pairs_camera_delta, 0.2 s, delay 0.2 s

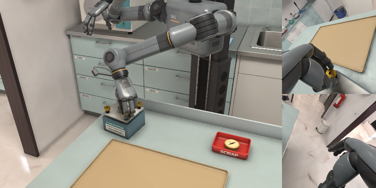R -202 -313 1363, 3 87 48, -78 32 -53, 96, tips 17 -13 122, 29 106 123, 6 107 125, -18 107 121. L -62 73 1095, 4 87 49, -47 -41 78, 21, tips 17 -28 124, 25 -66 125, 6 -65 125, -13 -40 67. Base. Camera 1570, -3 -87 -49

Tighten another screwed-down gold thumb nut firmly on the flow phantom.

R: position x=+0 y=+0 z=+0 thumb thumb_x=+0 thumb_y=+0 thumb_z=+0 | L: position x=+1 y=-1 z=+1 rotation rx=+1.3 ry=+24.1 rz=+13.5 grip=-18 thumb thumb_x=+1 thumb_y=-17 thumb_z=-6 index index_x=-1 index_y=+12 index_z=-4 middle middle_x=+0 middle_y=+9 middle_z=-4 ring ring_x=+0 ring_y=-1 ring_z=-3 | base forward=+0 left=+0 turn_left=+0.0
